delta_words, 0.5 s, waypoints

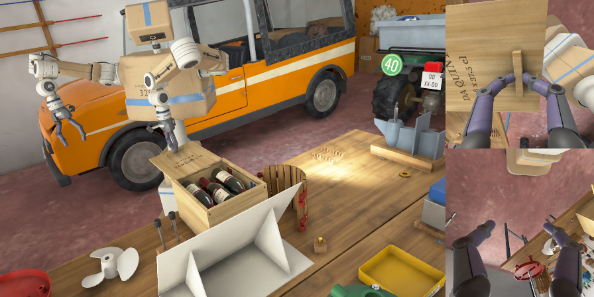R -698 440 1221, 19 98 -10, 95 -21 -23, 86, tips 0 -52 146, 0 51 146. L -291 549 1242, 7 100 -3, -52 6 85, 7, tips 0 10 145, 0 -13 146. Base. Camera 730, -6 42 91, 99 14 0

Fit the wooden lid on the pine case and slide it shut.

R right 1 open 1t500499499i500500500 L right 103 down 3 near 156 tipnear 1 tipleft 2 close 7t500473485i500544466 B500500500
